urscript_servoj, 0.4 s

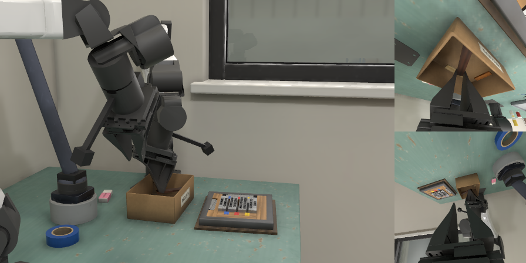R joints 39 -22 112 64 58 -47, 209 -101 184, -4 64 -77, -100 -5 1, 22. L joints 57 -16 135 59 71 -86, 155 127 45, -25 -21 -95, 59 -80 2, 15. Camera 558 -747 379, -33 92 -21, 94 34 0
servoj([0.6769, -0.3844, 1.9562, 1.1218, 1.0198, -0.8152]) # right
rq_move(181) # right
servoj([1.0013, -0.2834, 2.3505, 1.0340, 1.2401, -1.5006]) # left
rq_move(204) # left

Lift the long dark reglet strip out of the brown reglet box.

servoj([0.9921, -0.3321, 2.1903, 1.1891, 1.2401, -1.4145]) # left
rq_move(216) # left
